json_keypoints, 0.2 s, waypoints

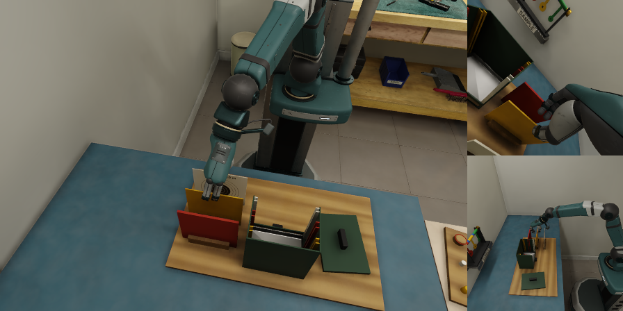R 648 -213 170, -1 -18 -98, 99 -13 1, 22, tips 15 28 124, 24 65 125, 6 65 126. Base. Camera 1033 -119 757, -64 -9 -76, -17 99 3
{"arm": {"points": [649.2, -192.0, 288.4, 626.9, -210.3, 170.0, 668.3, -215.7, 170.5], "thumb": [15.5, 28.5, 124.1], "index": [23.9, 65.1, 125.0], "middle": [6.2, 65.3, 125.5]}, "base": [0.0, 0.0, 0.000]}

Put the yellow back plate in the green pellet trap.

{"arm": {"points": [647.2, -193.1, 256.7, 626.1, -210.5, 138.0, 667.9, -216.0, 138.9], "thumb": [15.5, 27.8, 124.9], "index": [24.0, 65.2, 125.0], "middle": [6.3, 65.8, 125.4]}, "base": [-0.6, 0.0, 0.000]}
